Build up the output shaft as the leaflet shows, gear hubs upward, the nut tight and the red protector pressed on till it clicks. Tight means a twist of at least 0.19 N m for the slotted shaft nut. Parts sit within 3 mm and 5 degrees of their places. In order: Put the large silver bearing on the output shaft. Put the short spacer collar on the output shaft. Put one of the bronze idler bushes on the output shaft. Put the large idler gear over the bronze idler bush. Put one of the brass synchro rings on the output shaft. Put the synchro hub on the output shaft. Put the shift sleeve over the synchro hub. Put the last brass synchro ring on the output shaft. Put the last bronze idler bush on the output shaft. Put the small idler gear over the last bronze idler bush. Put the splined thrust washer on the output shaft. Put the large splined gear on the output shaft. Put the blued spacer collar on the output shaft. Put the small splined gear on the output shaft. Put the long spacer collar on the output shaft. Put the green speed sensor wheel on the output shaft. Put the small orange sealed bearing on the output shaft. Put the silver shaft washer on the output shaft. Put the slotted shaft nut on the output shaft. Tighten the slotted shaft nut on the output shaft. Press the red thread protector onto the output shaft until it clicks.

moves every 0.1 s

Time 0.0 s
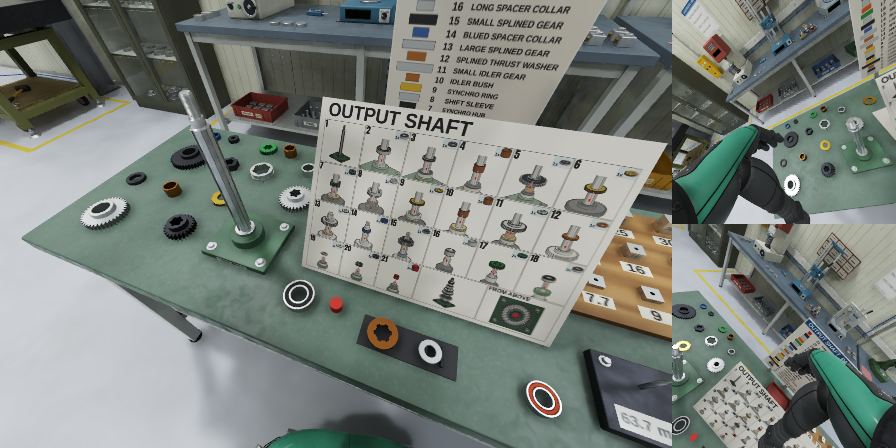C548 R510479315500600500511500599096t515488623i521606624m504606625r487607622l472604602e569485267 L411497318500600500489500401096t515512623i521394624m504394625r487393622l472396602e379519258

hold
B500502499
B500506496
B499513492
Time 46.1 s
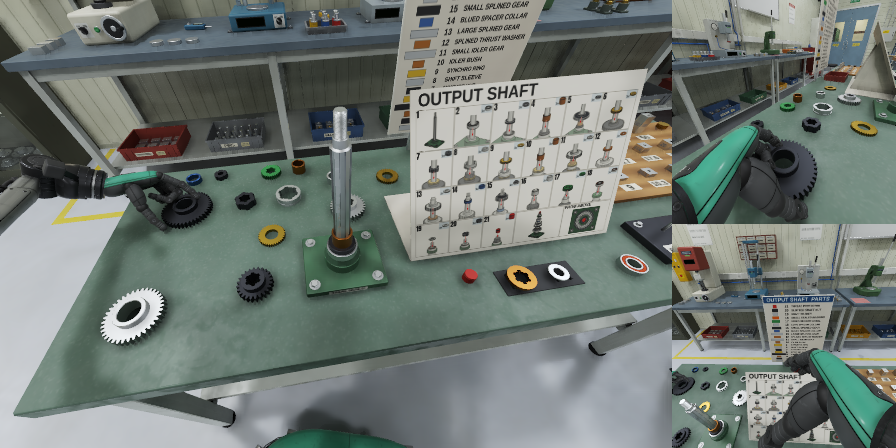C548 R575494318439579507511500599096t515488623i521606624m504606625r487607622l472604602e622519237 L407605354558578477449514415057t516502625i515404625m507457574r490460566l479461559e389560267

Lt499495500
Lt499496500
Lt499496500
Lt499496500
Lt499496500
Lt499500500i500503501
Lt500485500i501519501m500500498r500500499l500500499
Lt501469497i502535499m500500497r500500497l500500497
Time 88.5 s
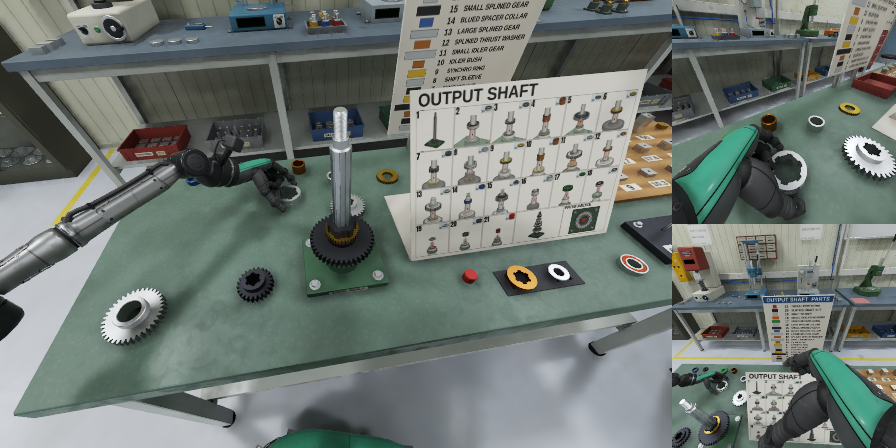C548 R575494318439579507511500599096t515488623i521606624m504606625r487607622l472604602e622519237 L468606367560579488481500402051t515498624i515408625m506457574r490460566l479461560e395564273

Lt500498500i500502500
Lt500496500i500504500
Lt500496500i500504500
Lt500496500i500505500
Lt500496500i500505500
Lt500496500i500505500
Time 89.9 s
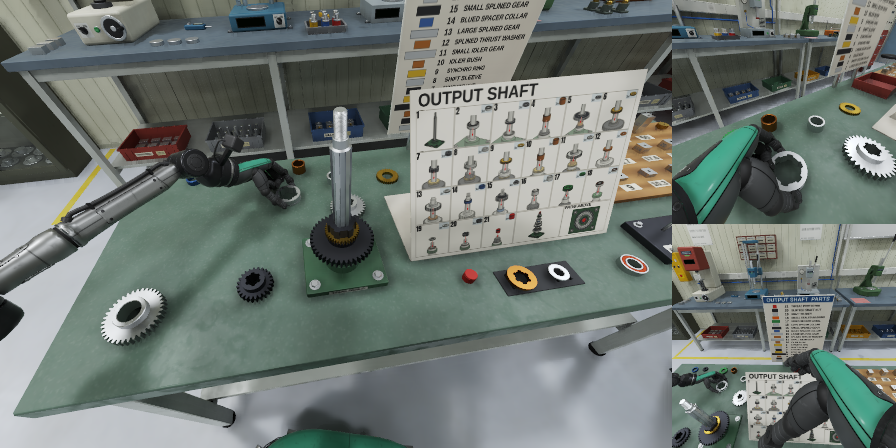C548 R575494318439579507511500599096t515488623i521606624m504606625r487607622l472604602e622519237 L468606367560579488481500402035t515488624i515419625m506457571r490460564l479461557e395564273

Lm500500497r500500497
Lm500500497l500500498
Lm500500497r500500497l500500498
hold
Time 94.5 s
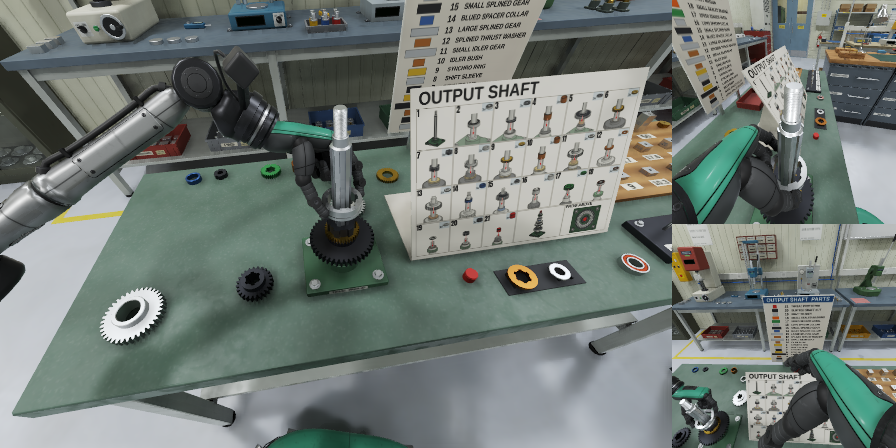C548 R575493318439579507511500599096t515488623i521606624m504606625r487607622l472604602e622519237 L501569320537580453421500438035t515488625i515419625m506455563r490457556l478458551e398555280

L500525500
L500516499
L499510500
L499508500
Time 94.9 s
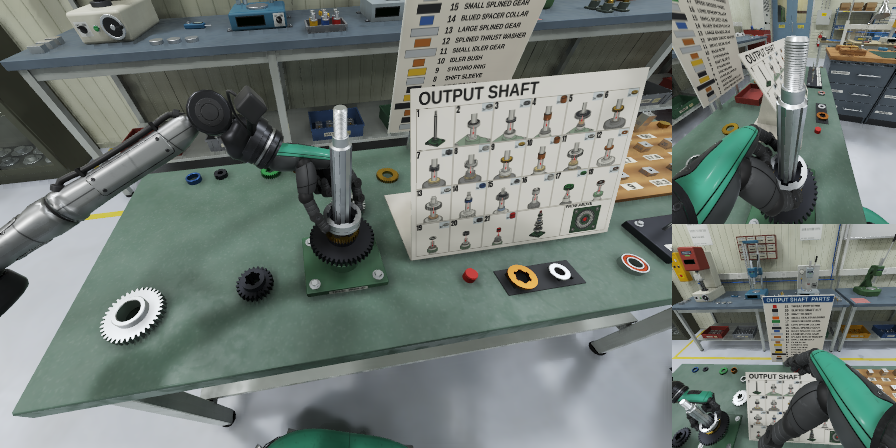C548 R575493318439579507511500599096t515488623i521606624m504606625r487607622l472604602e622519237 L501576320537580453421500438035t516488625i515419625m506455563r490457556l478458551e398558278

L500506500
hold
hold
Lt501470494
hold
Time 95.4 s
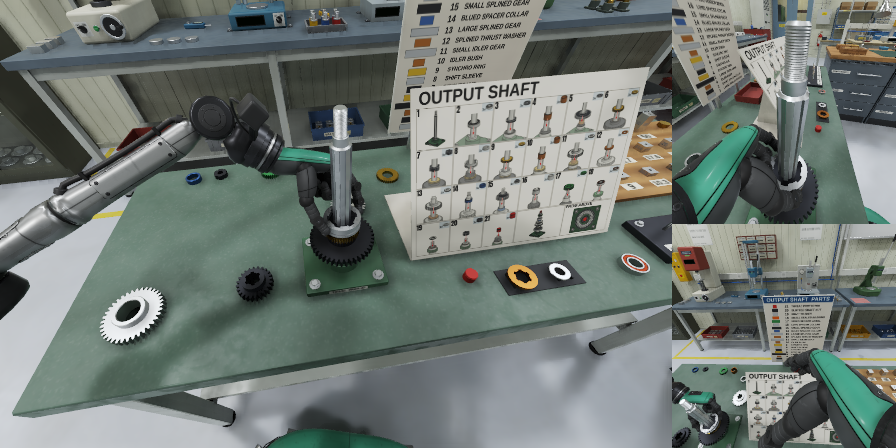C548 R575493318439579507511500599096t515488623i521606624m504606625r487607622l472604602e622519237 L501577320537580453422500438035t516488625i515419625m506455563r490457556l478458551e398559278

L500500500
L499503500
L499505500
L500506500
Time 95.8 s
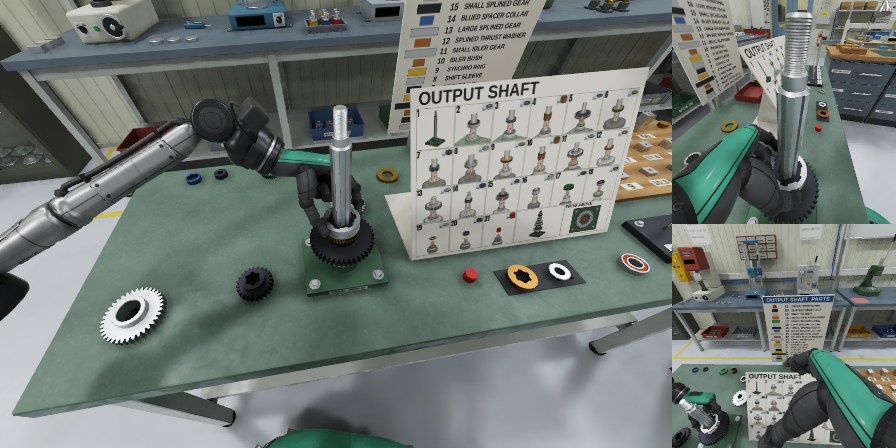C548 R575493318439579507511500599096t515488623i521606624m504606625r487607622l472604602e622519237 L500578320537580453422500438035t515488625i515419625m506455563r490457556l478458551e398559277

L500505500
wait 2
Lt501485498i501515498
L500500500t499500500i500501500
Lt500501500i500499500
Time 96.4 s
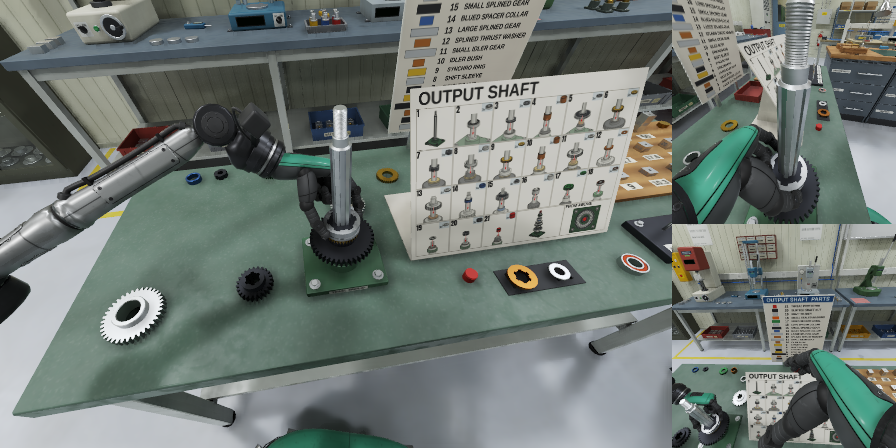C548 R575493318439579507511500599096t515488623i521606624m504606625r487607622l472604602e622519237 L501579320537580453422500438038t515489625i516418625m506455563r490457556l478458551e398560277

L500499500t500501500i500499500
Lt500501500i500498500
L499498501t500502500i500498500
L495497506t500509500i500492500m500501504r500502504l500501503e499495501
L490496514t500504500i500496500m500501507r500501504
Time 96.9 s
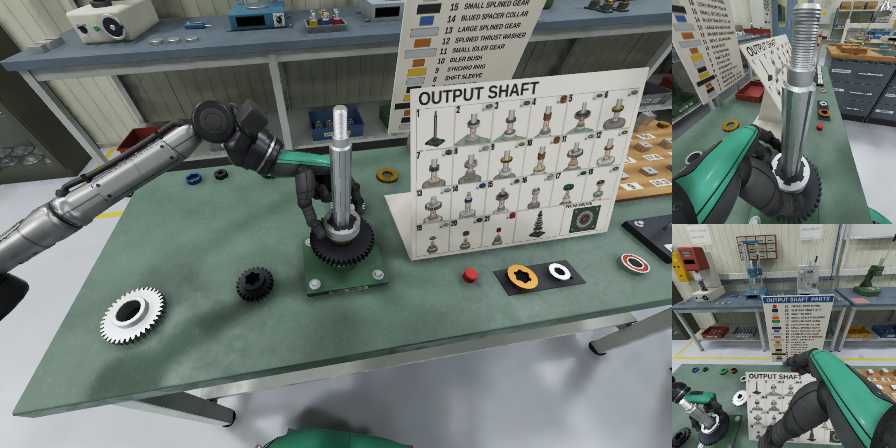C548 R575493318439579507511500599096t515488623i521606624m504606625r487607622l472604602e622519237 L499578321537580453422500438046t515495625i516412626m506456565r490458558l478459552e397559277

L488495526500497500500t500505500i500495500m500502507r500503504l501502506
L491495537500493500500t500501500i499500500m500500507r500501507l501502507
L502499544500488500500t500495500i500505500m500500504l501501504
L515505546500484500500t500498500i500501500m500500503r500500504l500500502
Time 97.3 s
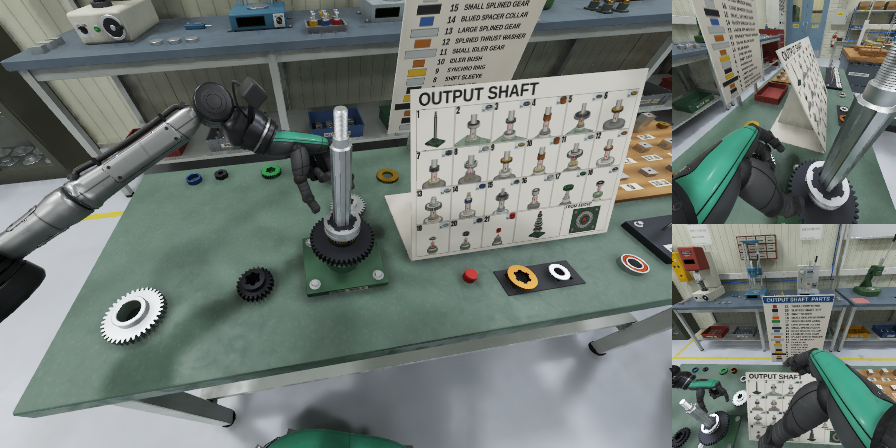C548 R575494318439579507511500599096t515488623i521606624m504606625r487607622l472604602e622519237 L498578337542580457429500429044t515494625i515413626m506456573r490460565l479461559e401558281

L523510546500482500500t500496500i500502500
L525511546501481500500t500494500i500506500m499500500
L525511546501480500500t500499500i500501500m500499500e526498516
L526511546501479500500t500497500i500504500e528496516
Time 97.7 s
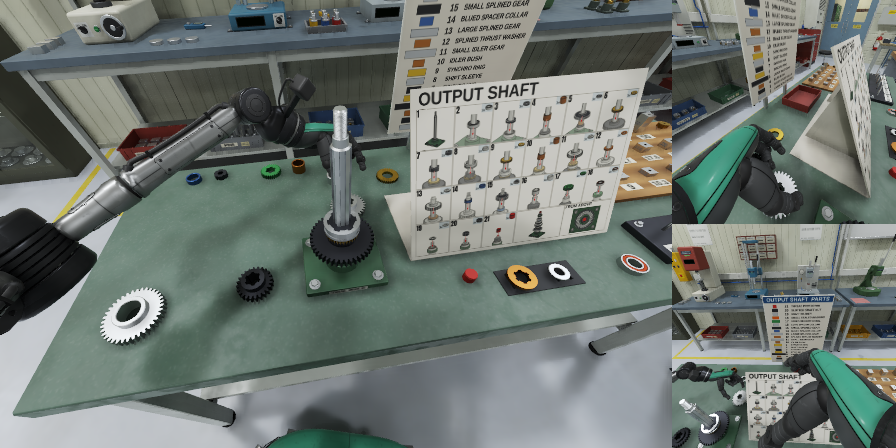C548 R575494318439579507511500599096t515488623i521606624m504606625r487607622l472604602e622519237 L508582356552580469450499414040t515491625i515416626m506456574r490460566l479461559e412559288

L526511546500480499500t500497500i500503500
L526512545500480499500t500497500
L525513544501480500500t500497500i500504500m500501500
L524514542501481500500t500497500i500505500
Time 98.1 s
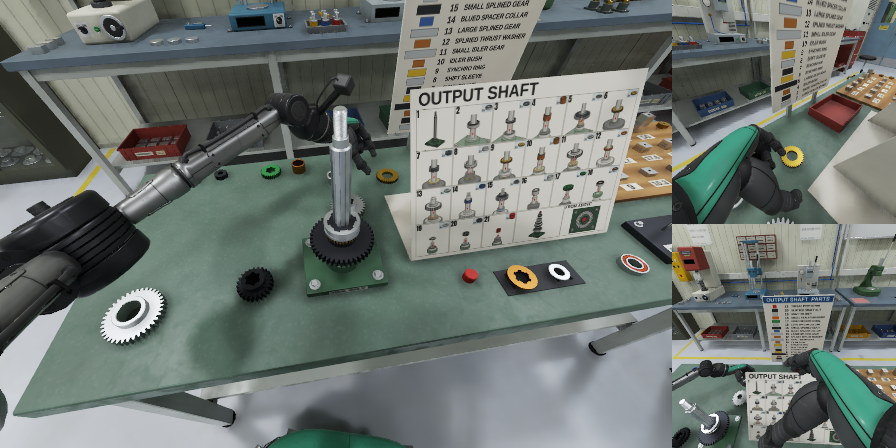C548 R575494318439579507511500599096t515488623i521606624m504606625r487607622l472604602e622519237 L519587375559579483474499403033t515487625i515421626m506456574r490460566l479461559e426558294

L521519536501484500500t500497500
L517524528501487500500t500496500
L511524517501492500500i500504499
L505520508501496500500t500491499i500510499m500500498r500500498l500500499
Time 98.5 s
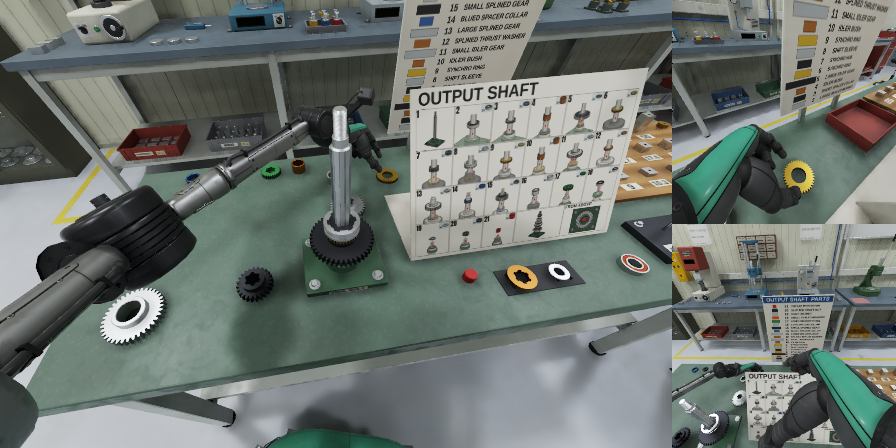C548 R575494318439579507511500599096t515488623i521606624m504606625r487607622l472604602e622519237 L525596385561579492488499401026t515483625i515426625m506457574r490460566l479461559e440558296

L501511502501498500500t500499500i500501500m500499500r499500500l500500501
Li500496500m500500501r500500501l500500501
hold
L500500500
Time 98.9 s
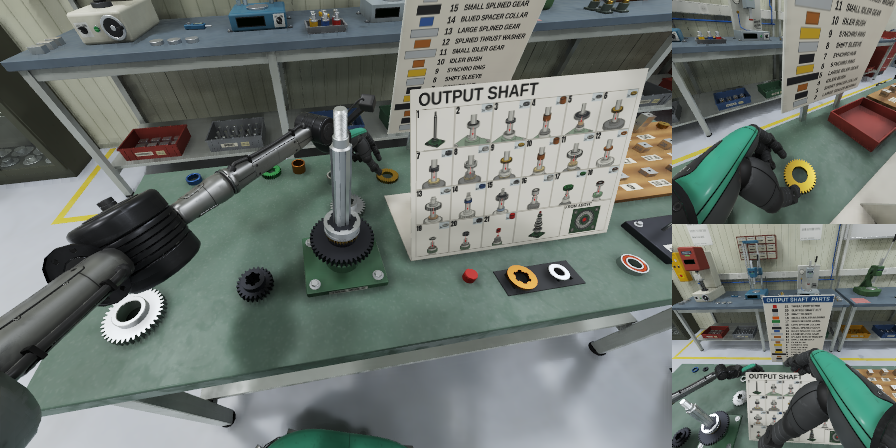C548 R575494318439579507511500599096t515488623i521606624m504606625r487607622l472604602e622519237 L525598385561579493489500401026t515482625i515424625m506457574r490460566l478461560e441559295

hold
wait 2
L505502499t500502500i500498501
L510505498
L514510498t500502500i500498500
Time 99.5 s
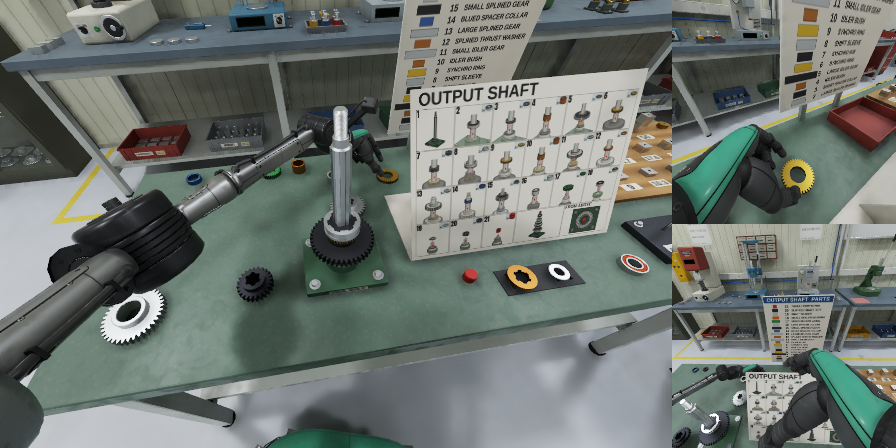C548 R575494318439579507511500599096t515488623i521606624m504606625r487607622l472604602e622519237 L527599385561579493489500401029t515484625i515422626m506457574r490460566l478461560e443559295

L513512499
L509512499
L504510499
L502506499500500499500
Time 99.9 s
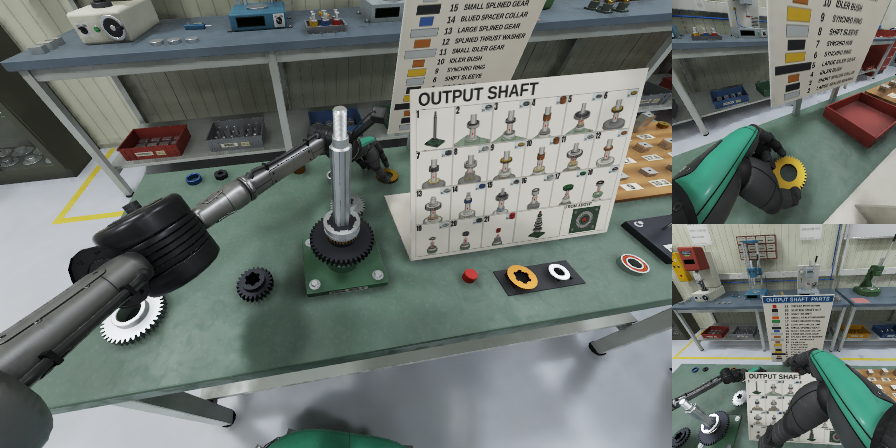C548 R575494318439579507511500599096t515488623i521606624m504606625r487607622l472604602e622519237 L530604384561579493489500401030t515484625i515421625m506457574r490460566l478461560e447561295

L500502500
hold
Lt500496500i500503500
Lt500494500i500505500
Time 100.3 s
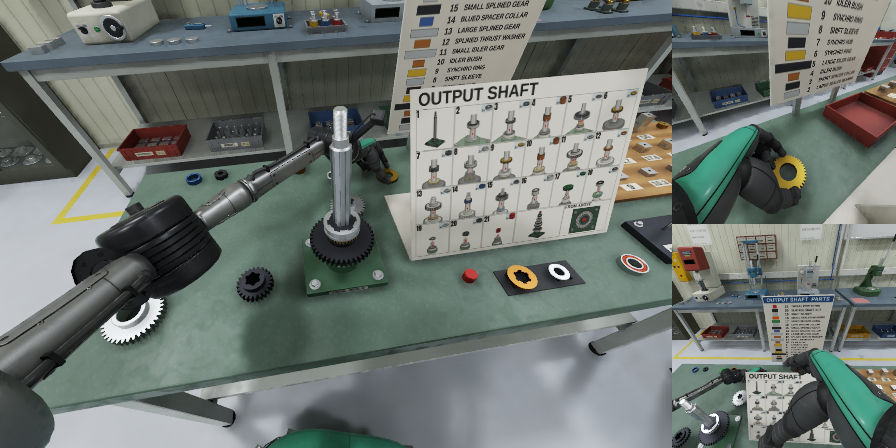C548 R575494318439579507511500599096t515488623i521606624m504606625r487607622l472604602e622519237 L531604385561579493489500401029t515483625i515422625m506457574r490460566l478461560e448561295

Lt500499500
Li500505500
Li500505500
Lt500499500i499500500
Lt500492499i500506499m500500499r500500499l501500499
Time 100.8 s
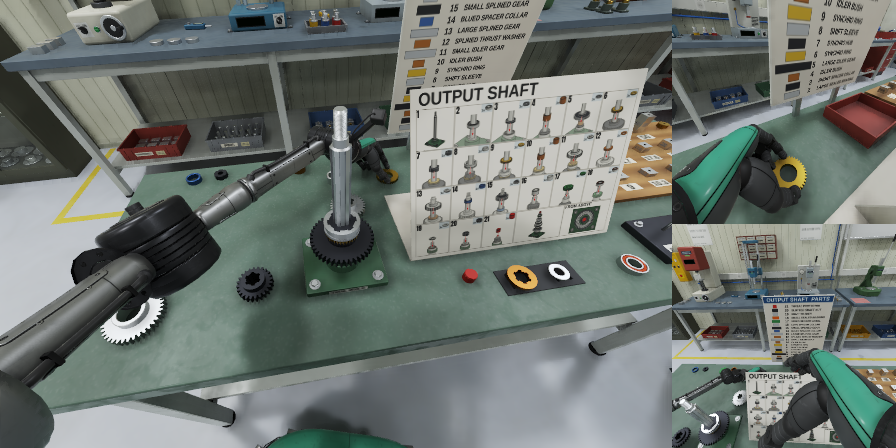C548 R575494318439579507511500599096t515488623i521606624m504606625r487607622l472604602e622519237 L531604385561579493489500401026t515482625i515426625m506457574r490460566l478461560e448561295

Lt501485497i501512497m500500497r500500497l501500497
Lt501483496i502517496
Lm500500497r500500497l500500497
L500496499m500500497r500500497
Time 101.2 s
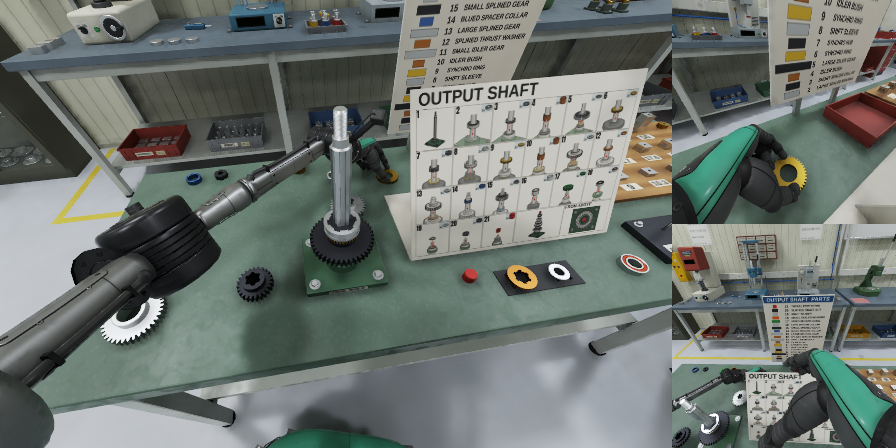C548 R575494318439579507511500599096t515488623i521606624m504606625r487607622l472604602e622519237 L531604385561579493489500401023t516480624i516427625m506457571r490460563l479461556e447561295

L500487499m500500497r500500497l501500498e494493503
L496474497500501500500t500486497i501513497m500500497r500500497l501499498
L489462492500503500500t500488498i501512498m500500497r500500497l500499498
L479459484500506500500t500490498i500510498m500500497l500500498
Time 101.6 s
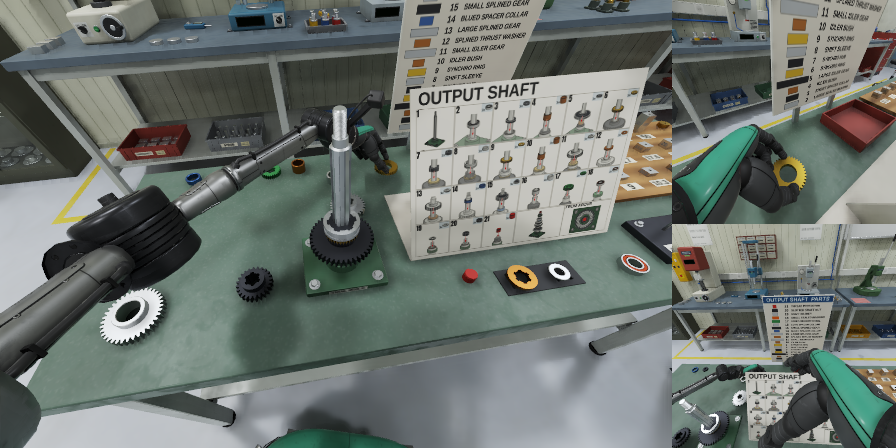C548 R575494318439579507511500599096t515488623i521606624m504606625r487607622l472604602e622519237 L528593382561579492487500401023t515480624i516427625m506457567r491460559l479460554e442558296

L471461477500510500500t501488498i501512498m500500497r500499498l500500498
L466464472500512500500t501486497i501514497m500500497l500499498
L466463471500512500500t501485497i502515497m500499498r499499498
L468461470500511500500t501484496i502516496r499499499l500499499e459490490
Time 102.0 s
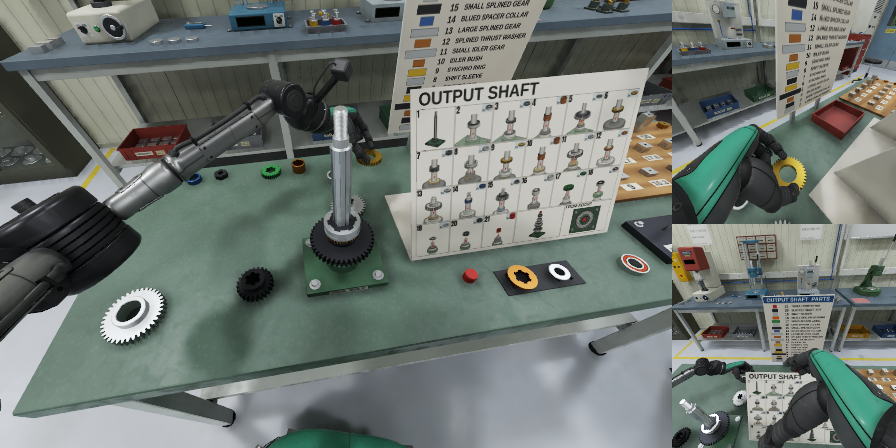C548 R575494318439579507511500599096t515488623i521606624m504606625r487607622l472604602e622519237 L515579371559579484473500404023t515480624i515427625m506456563r490459557l479459552e424556293

L470460470499510500500m500499499e463487490
L471459470499510499500m500499499r500498499
L472458470499510499500
L474457469500510500500
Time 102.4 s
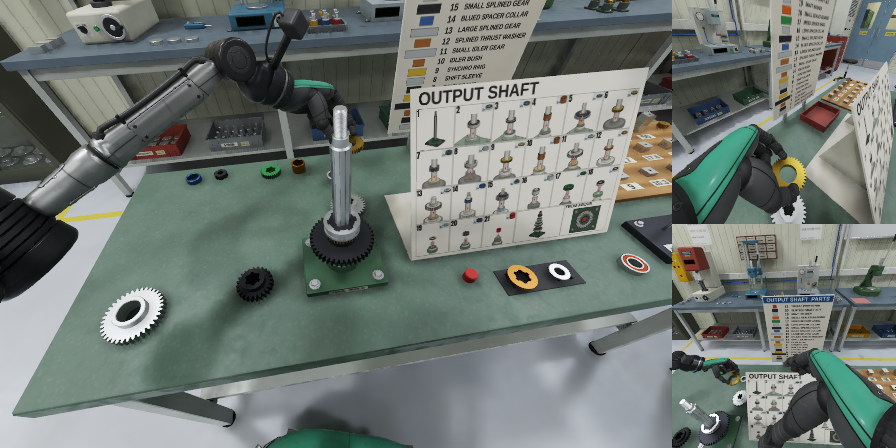C548 R575493318439579507511500599096t515488623i521606624m504606625r487607622l472604602e622519237 L503563359557579476461500408024t515480624i515427625m506455562r490457556l478459551e410552289

L476456469500509500500
L479456467500508500500
L481456465499507500500
L484457464499506500500e482483490
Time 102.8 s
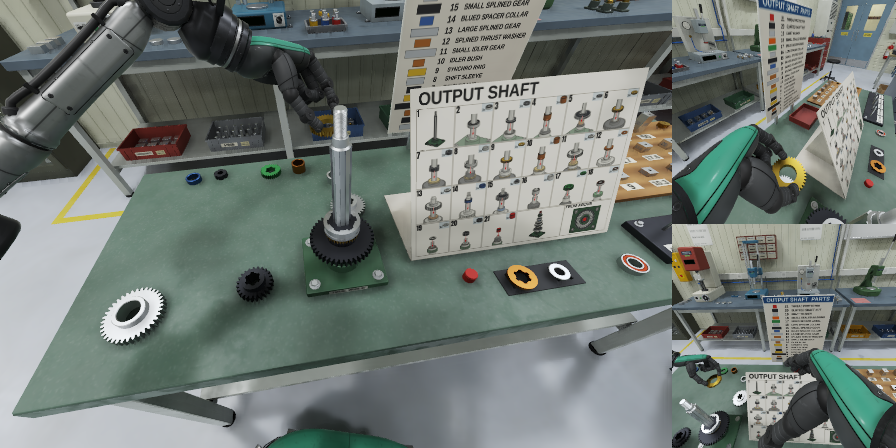C548 R575493318439579507511500599096t515488623i521606624m504606625r487607622l472604602e622519237 L494546346554579471453500412024t514480624i515427625m506455562r490457556l478459551e402547285

L487457462500505500500
L491458462500504500500
L494461462
L496468468
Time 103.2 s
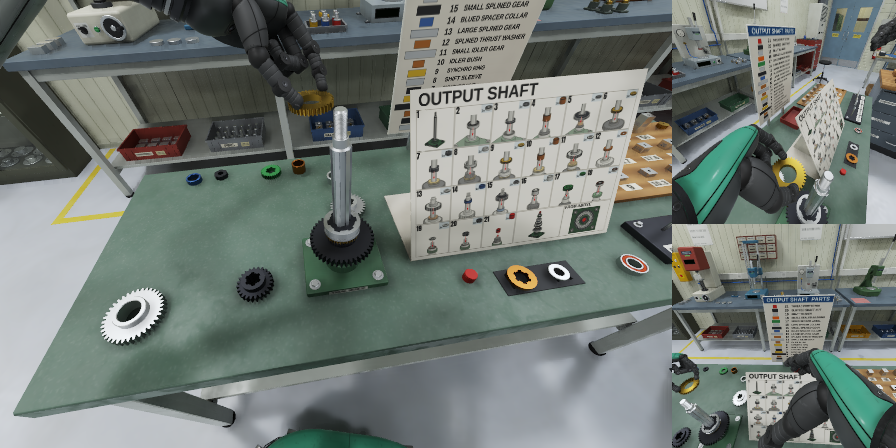C548 R575494318439579507511500599096t515488623i521606624m504606625r487607622l472604602e622519237 L491530331553579469449500414024t514480624i515427625m506455562r490457556l478459551e396541282

L497477476
L499486485
hold
hold
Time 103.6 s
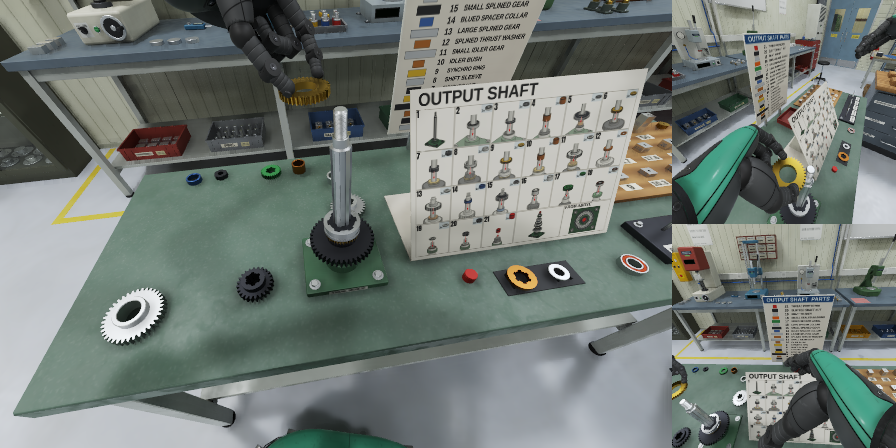C548 R575494318439579507511500599096t515488623i521606624m504606625r487607622l472604602e622519237 L490526325553579469449500414024t514480624i515427625m506455562r490457556l478459551e394538280

L500499500500501500500
hold
hold
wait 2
L508499496
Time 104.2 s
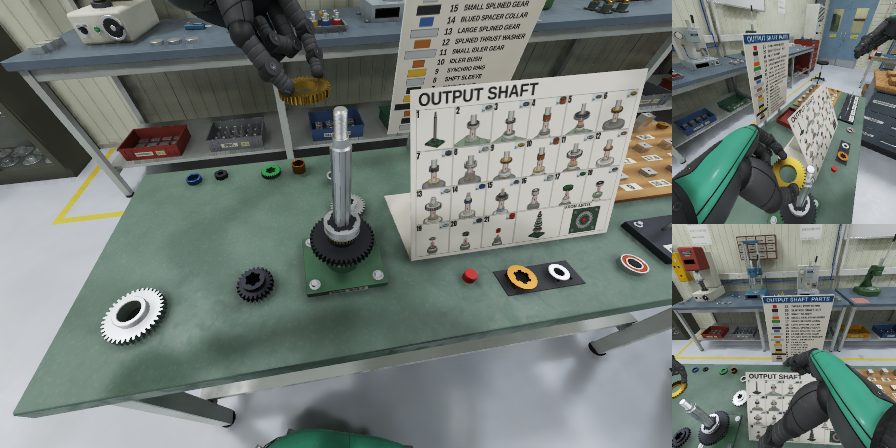C548 R575494318439579507511500599096t515488623i521606624m504606625r487607622l472604602e622519237 L490526325552579468448500414024t514480624i515427625m506455562r490457556l478459551e394538281

L516499491499500500500
L524501486
L525507486499500501500
L517520490
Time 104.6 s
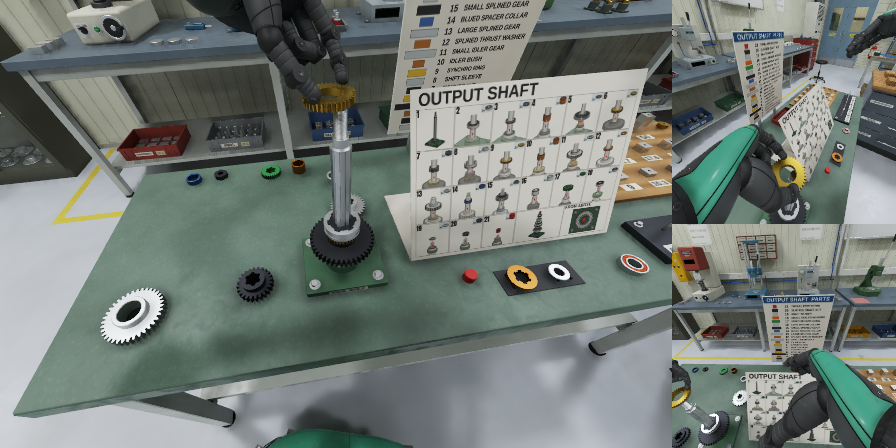C548 R575494318439579507511500599096t515488623i521606624m504606625r487607622l472604602e622519237 L498527321552579468448499414024t514480624i515427625m506455562r490457556l478459551e398538283

L507531496e493510493
L500530499
L499520500
L499513500
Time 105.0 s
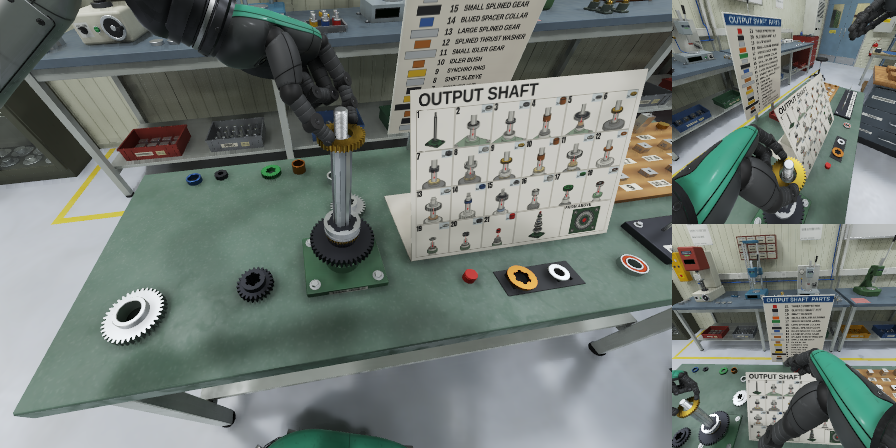C548 R575494318439579507511500599096t515488623i521606624m504606625r487607622l472604602e623519237 L500538320552579467448499414024t514480624i515427625m506455562r490457556l478459551e395542281

L500512500
L500516499
L500523500
L499534500
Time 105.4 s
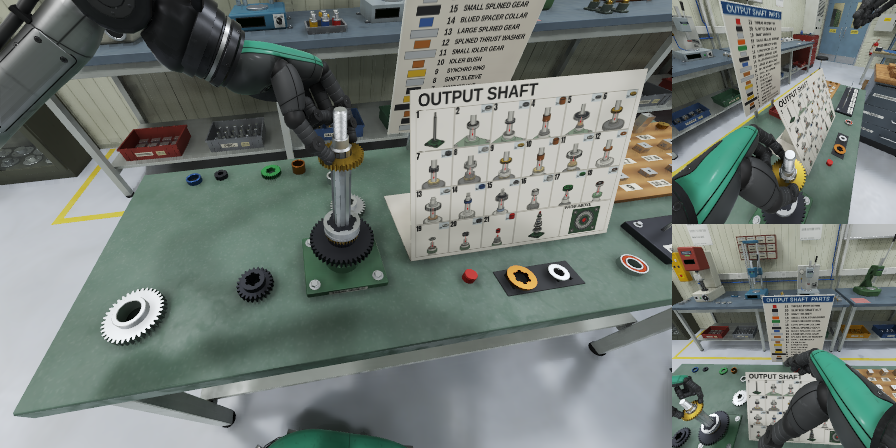C548 R575494318439579507511500599096t515488623i521606624m504606625r487607622l472604602e622519237 L500545320552579467448499414024t514480624i515427625m506455562r490457556l478459551e394545279

L500544500
L500550499
L500549499
L499540500e494509490
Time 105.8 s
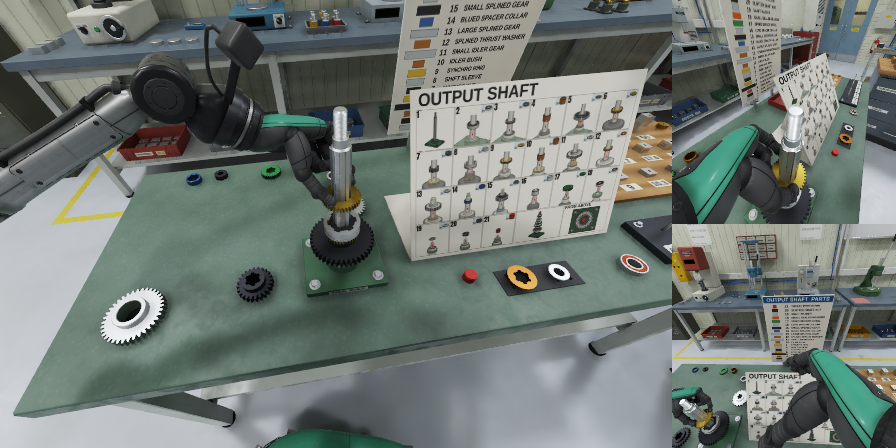C548 R575494318439579507511500599096t515488623i521606624m504606625r487607622l472604602e622519237 L500564320552579467448499414024t514480624i515427625m506455562r490457556l478459551e391552274

L499529500
L499519500
L500513499
hold
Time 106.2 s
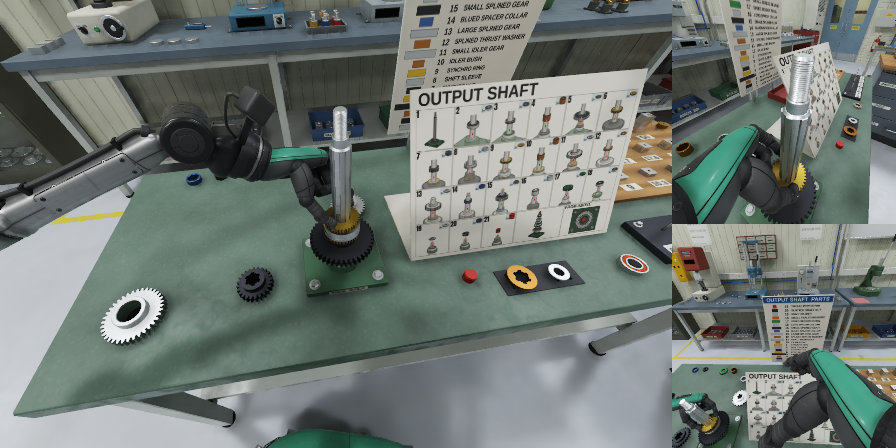C548 R575494318439579507511500599096t515488623i521606624m504606625r487607622l472604602e622519237 L500573320552579467448499414024t514480624i515427625m506455562r490457556l478459551e390554272

L500501500
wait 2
Lt501486497i501513497m500500501
Lt501498500i500502500m500501505r500502503l500501501
L500499500t500511501i499489501m500499507r500501505l501502506
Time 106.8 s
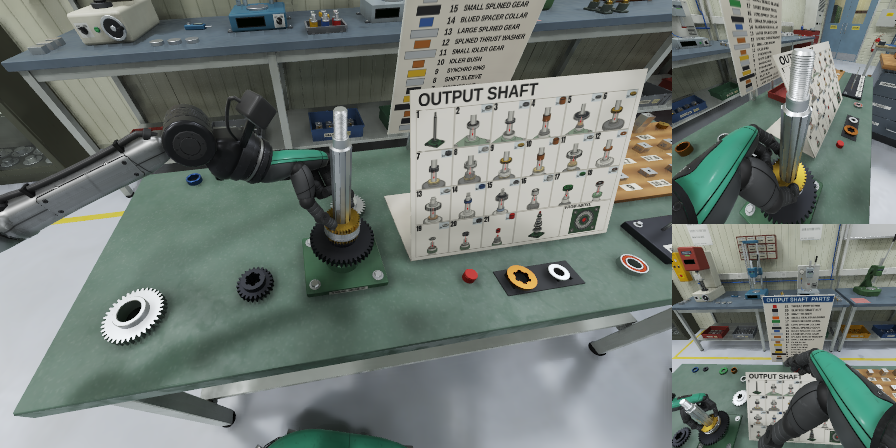C548 R575494318439579507511500599096t515488623i521606624m504606625r487607622l472604602e622519237 L500574320552579467448499414024t515480624i516427625m506456566r490458558l478459552e390554272

Lt500515500i499484500m500501509r500502506l501502507
Lt500514500i500483499m500501507
L499499500i500493499r500500502l500500503
L493497504r500500502
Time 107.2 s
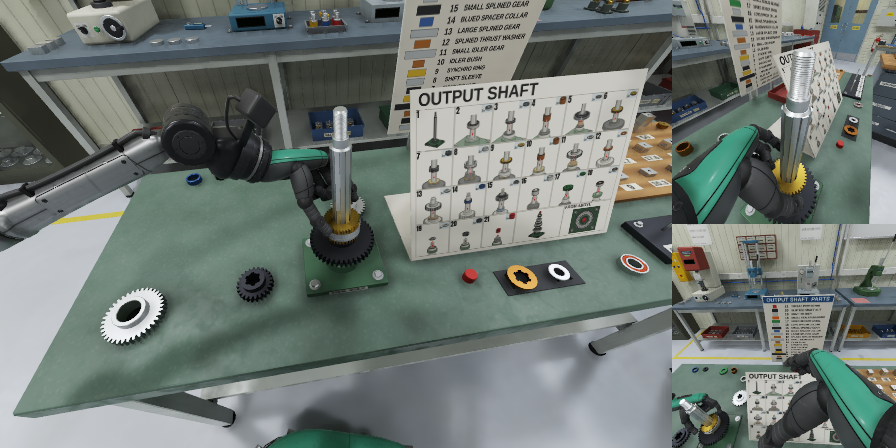C548 R575494318439579507511500599096t515488623i521606624m504606625r487607622l472604602e622519237 L500573320552579467448499414046t515495624i515410625m506456574r490459563l479461559e390554272

L485496509i500501500r500500502
L476495519500499500500t500499500r500500502
L471495528500497500500t500498500i500503500r500500502
L473500538500495500500t500495500i500506500r500500501
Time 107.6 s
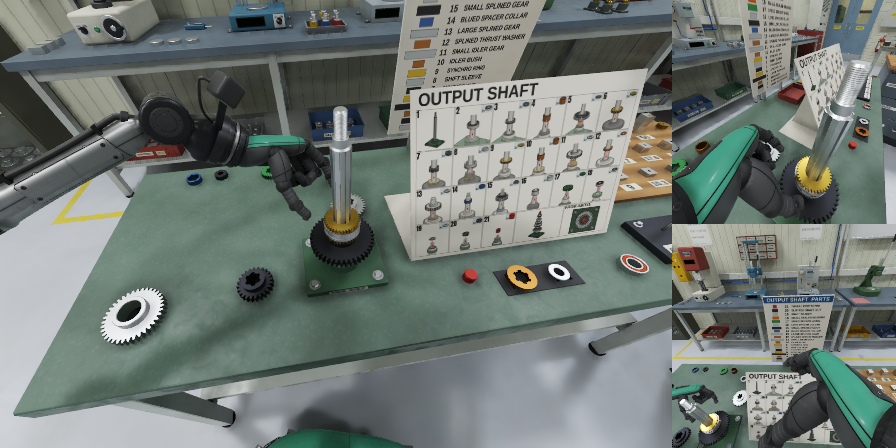C548 R575494318439579507511500599096t515488623i521606624m504606625r487607622l472604602e622519237 L490572329553579469451499413044t515494624i515413625m506456574r490460566l479461559e388552270

L477507544500493500500t500498500i500503500
L481512548500491500500t500497500i500504500
L482513549500490500500i500501500
L482513549501490500500t500497500i500504500e512503512
